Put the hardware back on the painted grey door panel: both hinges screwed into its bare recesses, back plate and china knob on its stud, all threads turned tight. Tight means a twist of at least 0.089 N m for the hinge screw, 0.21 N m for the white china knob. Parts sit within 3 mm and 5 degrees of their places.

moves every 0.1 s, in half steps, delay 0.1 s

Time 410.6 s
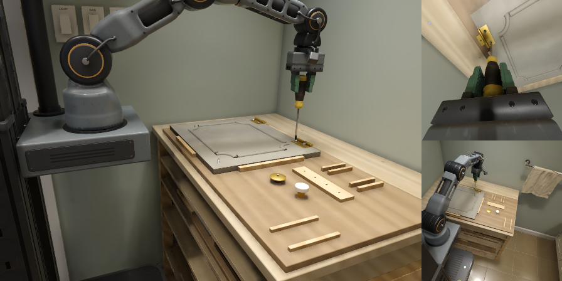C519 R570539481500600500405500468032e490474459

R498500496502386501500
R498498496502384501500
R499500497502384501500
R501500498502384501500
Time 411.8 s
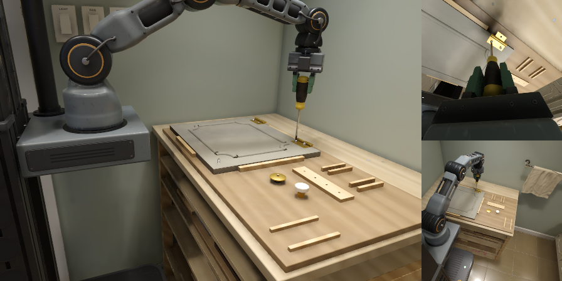C519 R571539480499600500598501480032e491474459

R502500501502392501500
R502506501502432501500
R500512500
hold
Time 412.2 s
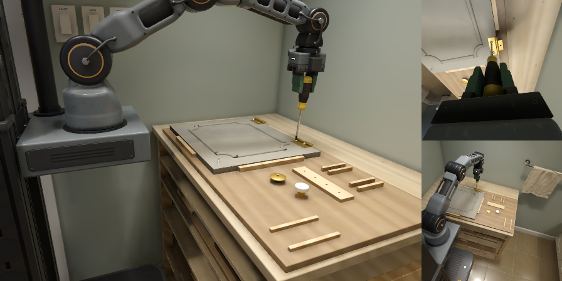C519 R571540480500600500591500541032e491475459

R500504500500500500500
hold
hold
R500504500500548500500
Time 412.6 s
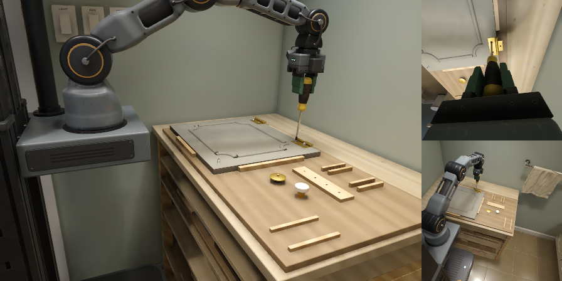C519 R571540480500600500591500542032e491475459

R498504499498596499500
R498504499498614499500
R498504499499614502500
R498504499499616502500
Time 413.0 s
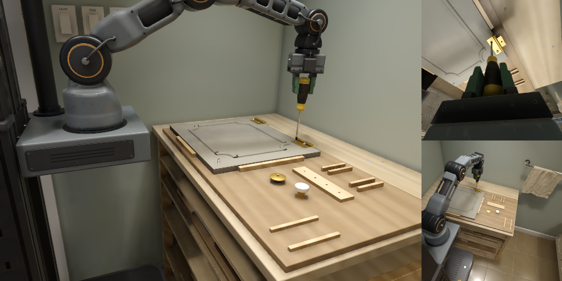C519 R571540480500600500597500477032e491474459

R497504501498616499500
R497504501498614499500
R497504501497614501500
R497504501499618502500
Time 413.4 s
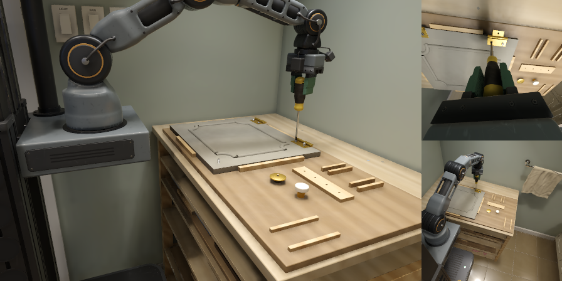C519 R570540480500600500547500411032e490474459

R497504501498616499500
R499504502497616501500
R501504503499614502500
R499504502499614502500
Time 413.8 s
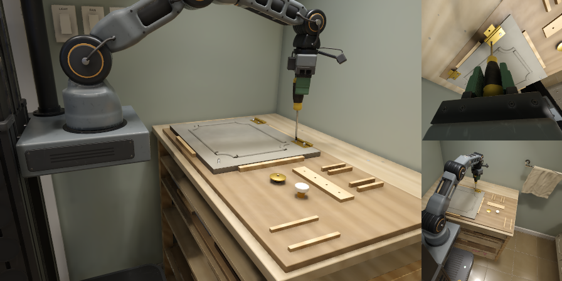C519 R570540481500600500453500412032e490474459

R499504502498614499500
R501504503497616501500
R502504501499616502500
R502504501500616500500
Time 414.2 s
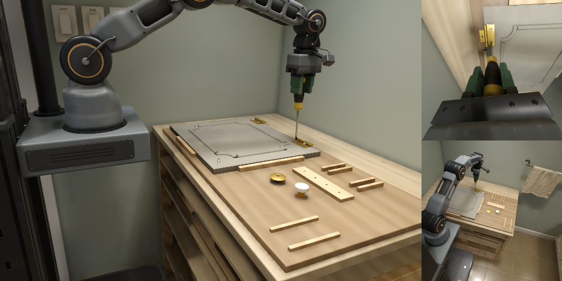C519 R570540481500600500405500467032e491474459

R500504500498614499500
R502504501499614502500
R502504501499614502500
R502504501499614502500
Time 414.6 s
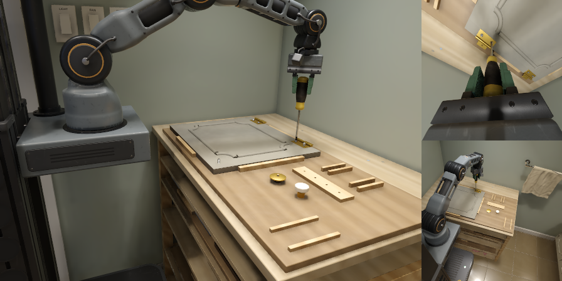C519 R571540481500600500413500550032e491475459

R500504500499608502500
R500498500500566500500
R500492500500518500500
R499490502500466500500
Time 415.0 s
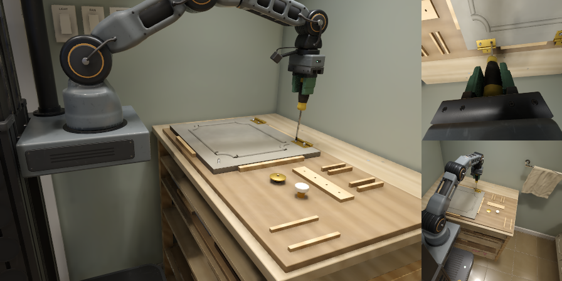C519 R571540481500600500458500591032e491475459

R497496501502426501500
R497500501502400501500
R497500501502390501500
R497498501500386500500
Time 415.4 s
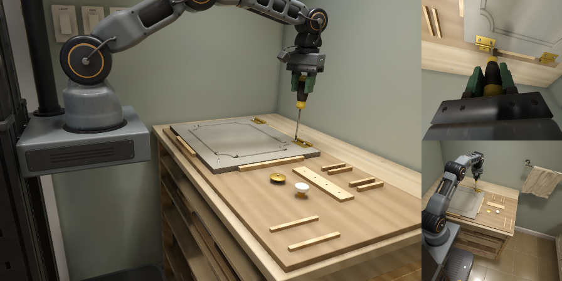C519 R571539481500600500414500552032e491475459

R498498499500384500500
R498498499502384501500
R497500498502386501500
R498500496502386501500
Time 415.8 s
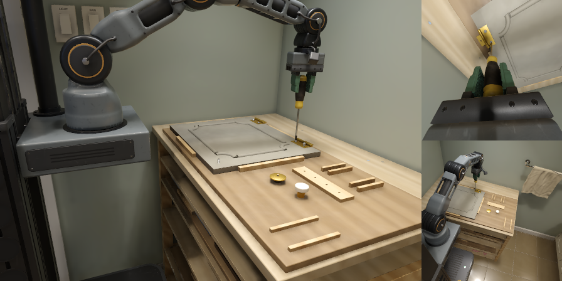C519 R570539481500600500405500468032e490474459

R499498497502384501500
R499500497502384501500
R499500497502384501500
R499500497502386501500
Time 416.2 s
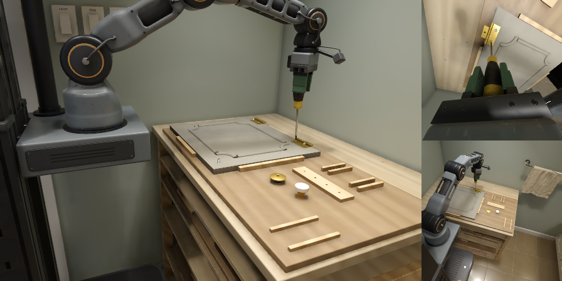C519 R570539481499600500464500407032e490473459

R502500497502386501500
R502500497503386499500
R501500498503386499500
R501498498500384500500
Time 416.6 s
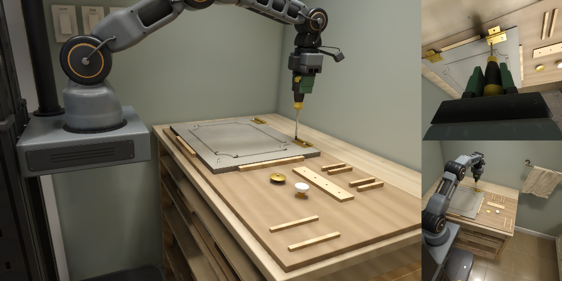C519 R570539480500600501548501412032e490473459

R503498499500386500500
R504500500502384501500
R503500499502384501500
R502500501503384499500
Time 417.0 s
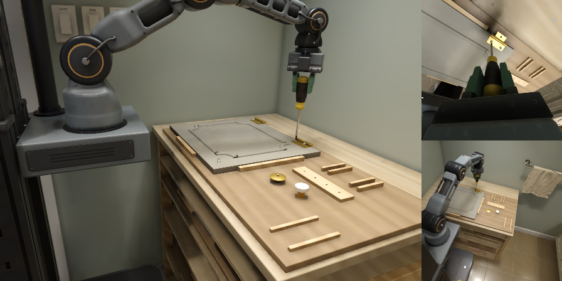C519 R571539480499600500598501481032e491475459

R502500501501394498500
R502504501500434500500
R500510500500476500500
R500508500
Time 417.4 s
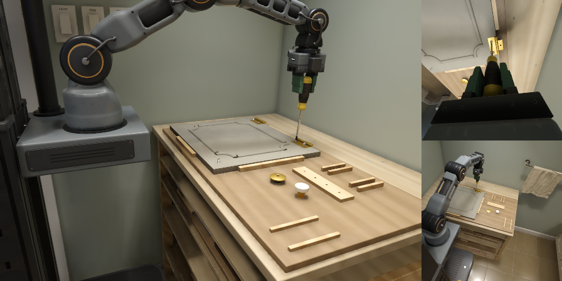C519 R571540480500600500591500541032e491475459

hold
R500504500
hold
R500504500500508500500
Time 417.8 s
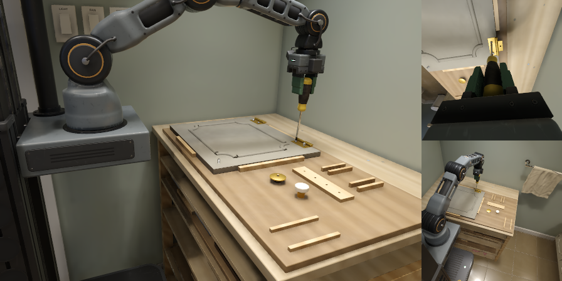C519 R571540480500600500591500542032e491475459

R500504500500546500500
R498504499500588500500
R498504499500608500500
R498504499499610502500
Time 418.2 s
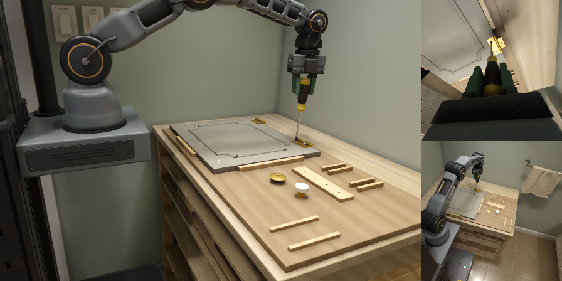C519 R571540480500600500599500489032e491474459

R497504501497612501500
R497504501498612499500
R497504501500610500500
R497504501500612500500
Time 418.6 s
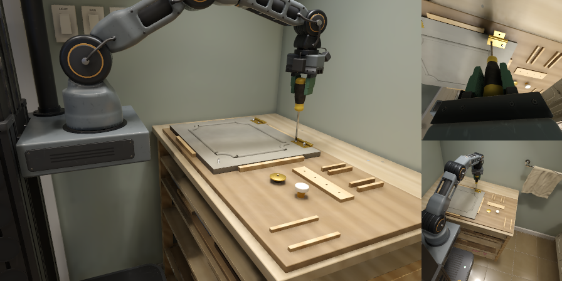C519 R570540480500600500559500419032e490474459

R497504501499612502500
R499504502499612502500
R499504502499610502500
R498504503497612501500
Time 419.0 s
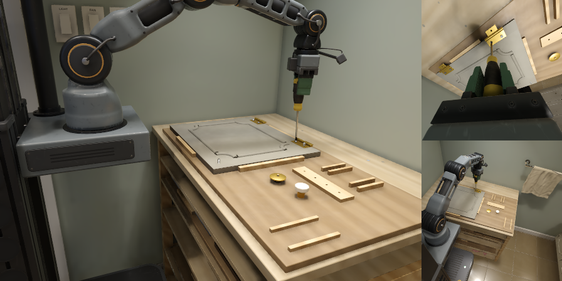C519 R570540481500600500480500402032e490474459

R498504503497612501500
R499504502500610500500
R500504500500612500500
R502504501499606502500
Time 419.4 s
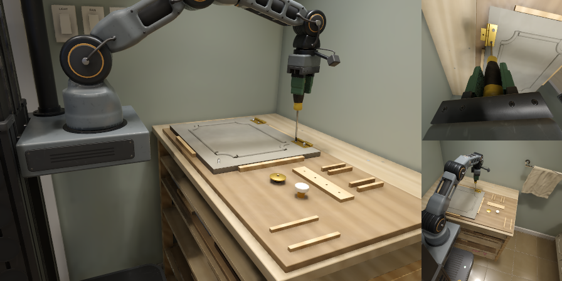C519 R570540481501600500414501449032e490474459

R502504501499586502500
R499504502499564502500
R499504502500554500500
R500504500499548502500
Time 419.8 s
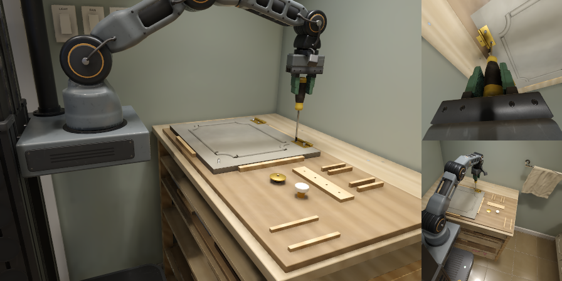C519 R570540481500600500400500500032e491474459

R500504500499532502500
hold
hold
R500504500500510500500
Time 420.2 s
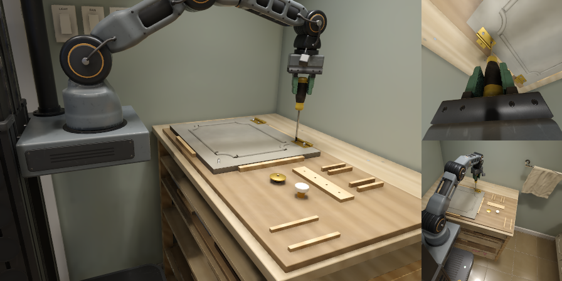C519 R571540481500600500401500513032e491474459

R500504500500516500500
R500504500499512502500
hold
R499504502500504500500
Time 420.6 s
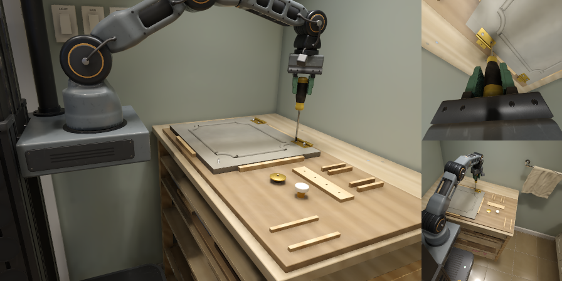C519 R571540481500600500402500519032e491475459

hold
hold
R500492500501496503500
R500480500502488501500
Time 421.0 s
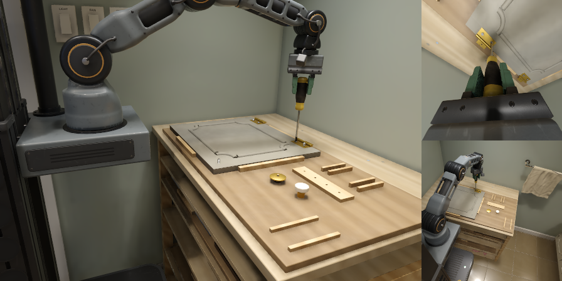C519 R571540481500600500402500518032e491474459

R499470497500472500500
R500472496500452500500
R504484493502428501500
R505496491502406501500
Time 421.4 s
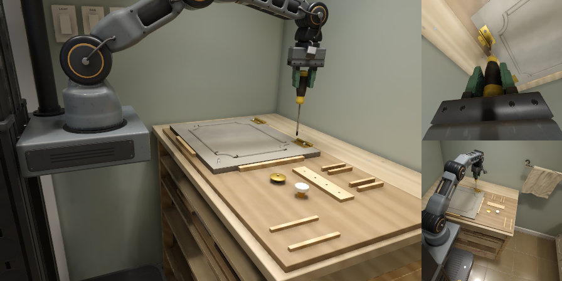C519 R571535480500600500404500473032e490473459

R504500490500396500500
R504500490500394500500
R504500490502392501500
R505500491502392501500
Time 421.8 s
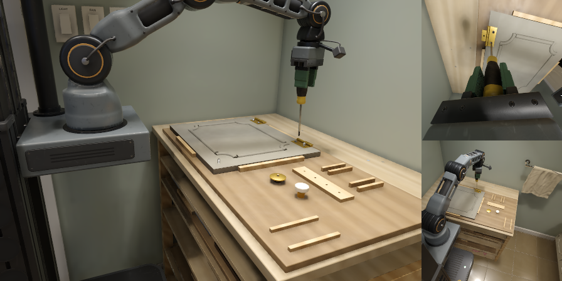C519 R572535478500600500444500417032e491474458

R504500493502392501500
R502500492500394500500
R504500490501392498500
R504500490503392499500
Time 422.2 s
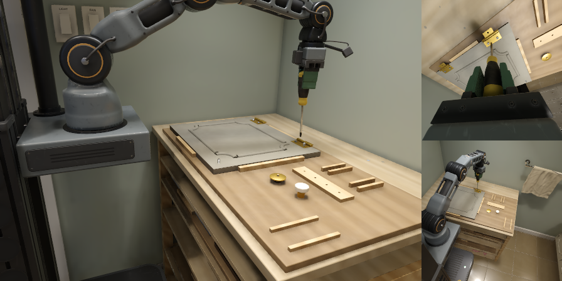C519 R573535477500600500522500403032e491474457

R504500490502392501500
R504502490500392500500
R504502490500392500500
R504500490502394501500
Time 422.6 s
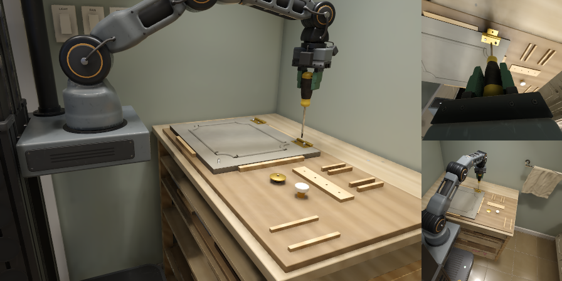C519 R573536475500600500586500449032e492475456

R505500491502392501500
R505500491500392500500
R502500492500392500500
R502500492502398501500
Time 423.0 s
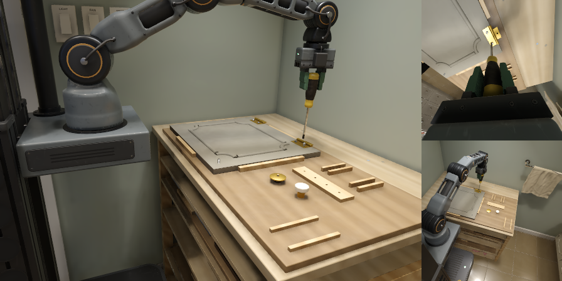C519 R574536473500600500596500529032e492476456

R502500492502410501500
R501500494500430500500
R502500497501460498500
hold
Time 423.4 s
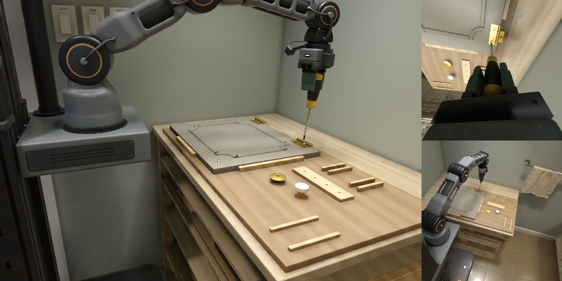C519 R575536472500600500569500572032e493476455

hold
hold
hold
R501508498
R501516498499500502500
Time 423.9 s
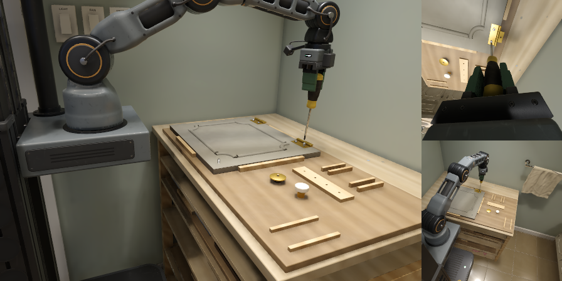C519 R575536471500600500569500573032e493476455

R501516498
R500510500500506500500
R498506499500544500500
R498506499500584500500
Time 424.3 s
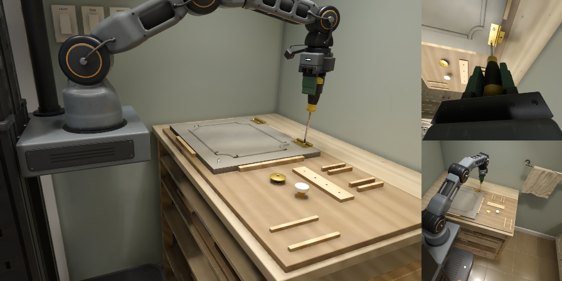C519 R575539471500600500578500562032e493477455

R498506499499604502500
R498504499497606501500
R498504499498606499500
R497504498498608499500
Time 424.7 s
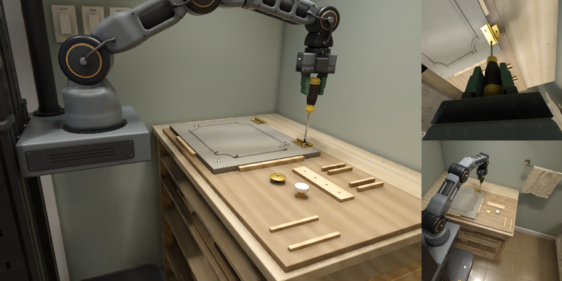C519 R575539471500600500599500488032e493476455

R497504498500608500500
R498504499499608502500
R497504501497608501500
R497504501497600501500
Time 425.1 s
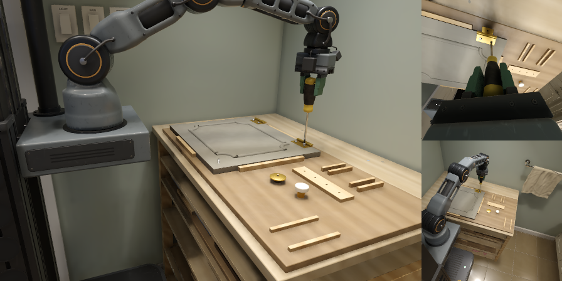C519 R574539471500600500560500420032e493476455

R498498499500564500500
R500492500499518502500
R500490500499466502500
R500496500500426500500
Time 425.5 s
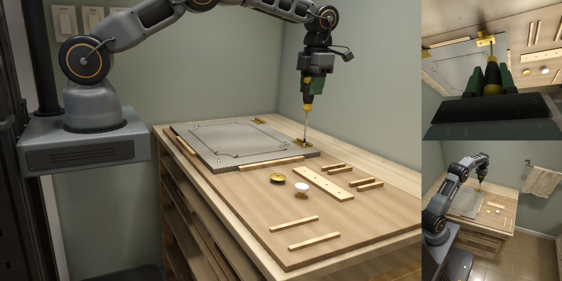C519 R574538471499600500546500411032e493476455

R501498498503404499500
R504498498502396501500
R503500499500392500500
R503502502500394500500
